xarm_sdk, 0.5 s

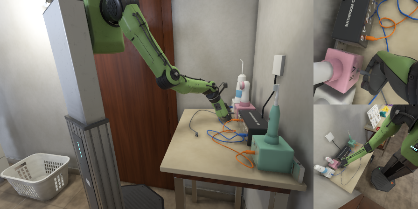R 555 -426 28, 85 -14 -50, -52 -38 -77, 1, tips 18 35 106, 18 58 107, 7 45 63, -10 43 55. Base. Camera -355 -752 373, 67 69 -27, 70 -71 -9
arm.set_servo_cartesian([554.8, -425.7, 28.1, -123.3, -23.5, -84.8])
arm.set_gripper_position(13)
arm.move_thumb(17.6, 35.2, 105.6)
arm.move_index(18.5, 58.5, 107.5)
arm.move_middle(6.8, 44.8, 62.8)
arm.move_ring(-10.1, 42.8, 55.2)
base.move(0.0, 0.0, 0.0)

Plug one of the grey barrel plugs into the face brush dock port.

arm.set_servo_cartesian([557.6, -430.6, 28.2, -125.3, -23.2, -84.9])
arm.set_gripper_position(0)
arm.move_thumb(18.6, 40.1, 103.1)
arm.move_index(18.9, 53.5, 105.0)
arm.move_ring(-10.0, 42.9, 55.2)
base.move(-0.1, 0.0, 0.0)
